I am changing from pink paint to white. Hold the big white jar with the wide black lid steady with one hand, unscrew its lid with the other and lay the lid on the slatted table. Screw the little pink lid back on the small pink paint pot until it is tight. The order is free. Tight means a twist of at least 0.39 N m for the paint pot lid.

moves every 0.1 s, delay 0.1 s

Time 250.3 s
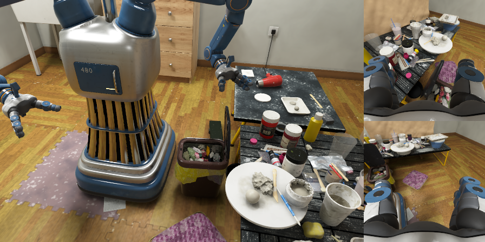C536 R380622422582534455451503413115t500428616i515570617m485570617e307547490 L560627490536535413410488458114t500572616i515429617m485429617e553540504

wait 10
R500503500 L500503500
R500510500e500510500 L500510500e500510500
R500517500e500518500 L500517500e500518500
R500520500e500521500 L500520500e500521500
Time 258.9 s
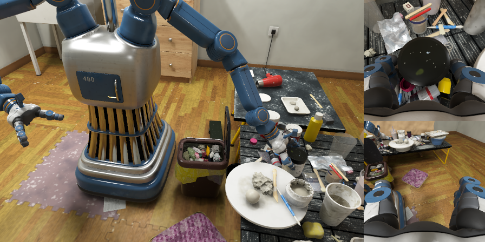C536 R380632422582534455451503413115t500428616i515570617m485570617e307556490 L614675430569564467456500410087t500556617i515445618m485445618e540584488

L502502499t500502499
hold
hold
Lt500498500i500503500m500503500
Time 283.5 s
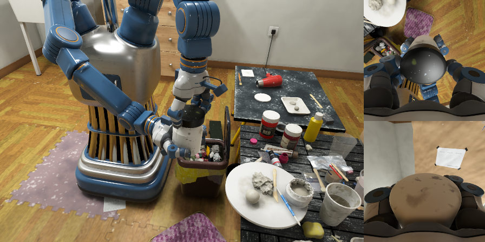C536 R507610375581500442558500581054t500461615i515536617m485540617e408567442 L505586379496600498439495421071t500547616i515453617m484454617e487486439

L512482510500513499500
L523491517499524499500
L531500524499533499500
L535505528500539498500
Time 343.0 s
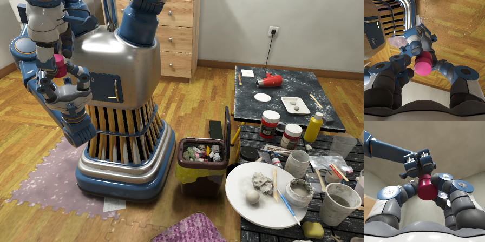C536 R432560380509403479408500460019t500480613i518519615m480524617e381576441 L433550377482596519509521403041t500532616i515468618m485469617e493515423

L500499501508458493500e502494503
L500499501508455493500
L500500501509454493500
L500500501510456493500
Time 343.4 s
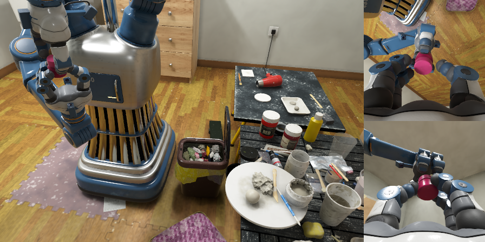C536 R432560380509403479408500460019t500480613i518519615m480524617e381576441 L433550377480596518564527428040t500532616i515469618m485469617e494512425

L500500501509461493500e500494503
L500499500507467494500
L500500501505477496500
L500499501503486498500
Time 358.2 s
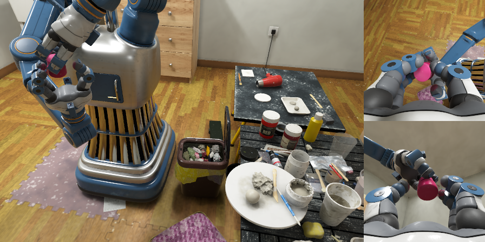C536 R432560380509403479408500460053t500462616i515537617m485538617e381576441 L432550378430571489489505599016t500521615i515490612m483475618e516498444

L509478498500499500500
L519477499500497499500t499489494m505518491
L535484502501493499500e513489523
L547495505501489499500e518490530
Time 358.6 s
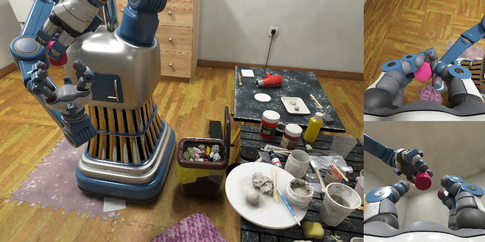C536 R432560380509403479408500460052t500462616i515536617m485537617e381576441 L436542377431571487487505599016t500521615i515490612m485474618e517494448

L551508507501486498500e518489533
L549520508500484497500
L548531508500482496500
L549538509500481496500
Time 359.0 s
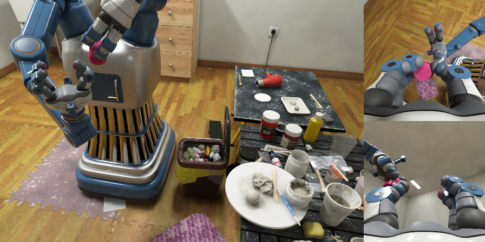C536 R432560380509403479408500460052t500462616i515536617m485537617e381575441 L458544379437573474467505594016t500521615i515490612m485474618e524489462

L549540509499481496500
L549540509499480496500
L548539509500480496500
L548539509500480495500
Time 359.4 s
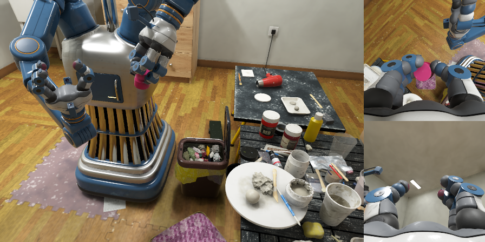C536 R432560380509403479408500460052t500462616i515536617m485537617e381576441 L479562383452576457441509581016t500521615i515490612m485474618e527486472

L548540509499480495500
L548539510499480496500
L548538511500480496500
L548537512500480496500
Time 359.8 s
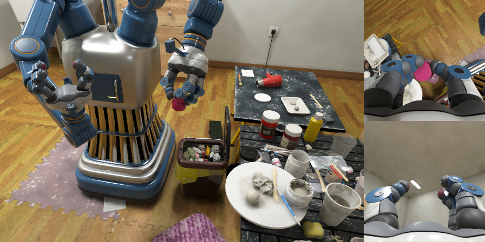C536 R432560380509403479408500460052t500462616i515536617m485537617e381576441 L501580387472578444421513559016t500521615i515490612m485474618e528486474

L547537514500480497500
L547536517500480497500
L548535519500479497500
L547534520500479497500
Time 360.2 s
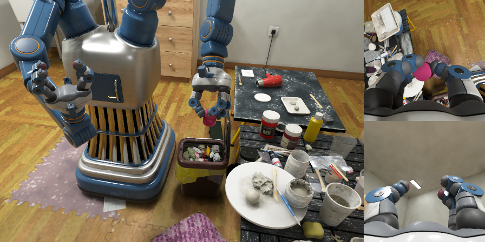C536 R432560380509403479408500460052t500462616i515536617m485537617e381575441 L522596393493579439407517533016t500521615i515490612m485474618e530490470

L547533522500479498500t499490495i500501500m504519490
L546532524500479498500
L546531527500479499500
L547530528500479499500
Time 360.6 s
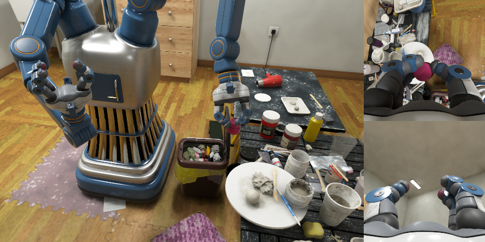C536 R432560380509403479408500460052t500462616i515536617m485537617e381575441 L543611402515579440402520502016t500521615i515490612m485474618e535499468

L546530530501478499500
L545529531501478499500
L546528532500479500500
L546528533500479500500
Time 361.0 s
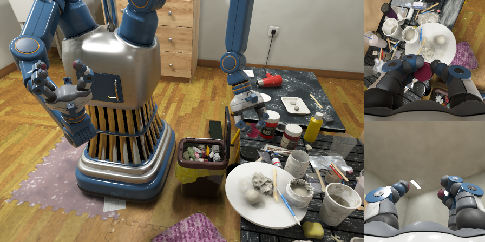C536 R432560380509403479408500460052t500462616i515536617m485537617e381575441 L563625414535579449407522470016t500521615i515491612m485475618e541509469

L545528533500478500500
L545528532500478500500
L546528533500479500500
L545528531500479499500
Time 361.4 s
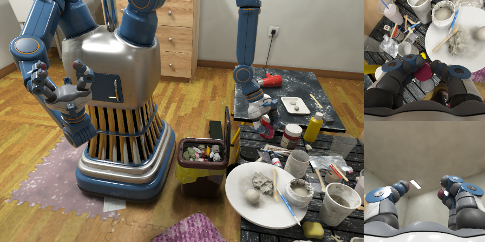C536 R432560380509403479408500460052t500462616i515536617m485537617e381575441 L584637429549579463422521441016t500521615i515491612m485475618e547521472

L543528530500480499500
L538529525500483500500
L530531517500488500500
L521533508500493500500
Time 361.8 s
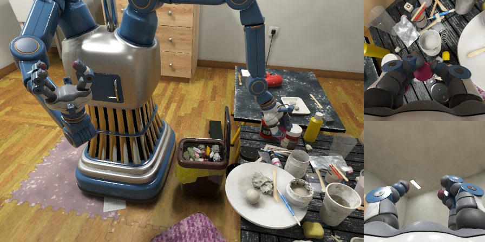C536 R432560380509403479408500460052t500462616i515536617m485537617e381575441 L603650441558579479442521421016t500521615i515491612m485475618e549536472

L514534502500497500500t499491495i500499500
L509533498
L507530497
L506524497
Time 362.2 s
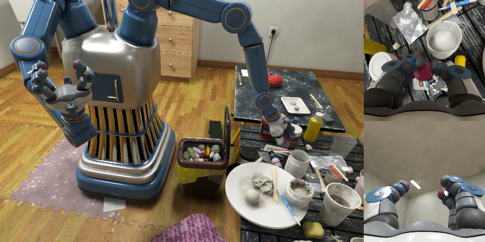C536 R432560380509403479408500460052t500462616i515536617m485537617e381575441 L610665443559579483448521417016t500521615i515490612m485475618e547554471

L504516498t499489495i500501500m505520490
L502508499t499488494i500501499
hold
L500500500
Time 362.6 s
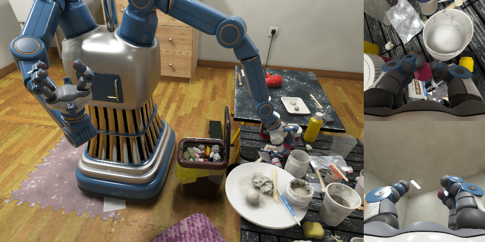C536 R432560380509403479408500460052t500462616i515536617m485537617e381575441 L612673442559579483448521417016t500522615i515490612m485475617e545564470

hold
hold
Lt499489495i500500501
hold
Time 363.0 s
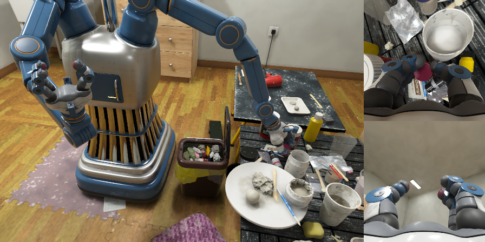C536 R432560380509403479408500460052t500462616i515536617m485537617e381576441 L612673442559579483448521417016t500521615i515491611m485475618e545564470

hold
hold
hold
Lt499490495i500499500m505518490
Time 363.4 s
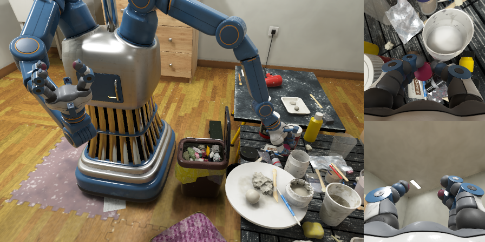C536 R432560380509403479408500460052t500462616i515536617m485537617e381576441 L612673442559579483448521417016t500522616i515491612m485475618e545564470

Lt499490495m505518491
L500501500t499490496
L500504500t499491496m505517491
L501509500500500499500t499490495
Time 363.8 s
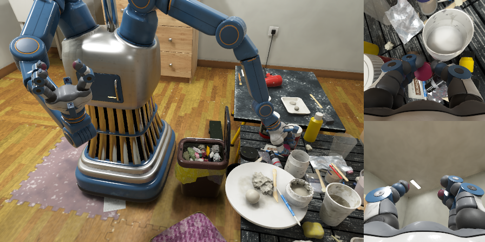C536 R432560380509403479408500460052t500462616i515536617m485537617e381576441 L612673442559579483448521417017t500522616i515490612m485475617e544565470

L501513499499500498500
L501516499
L502516500499499498500
L502514499
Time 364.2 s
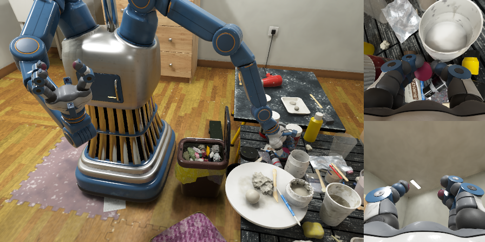C536 R432560380509403479408500460052t500462616i515536617m485537617e381576441 L613679442561578482448521417017t500522616i515490612m485475617e542572471

L501510499
L500506499
L500503500
L500502500
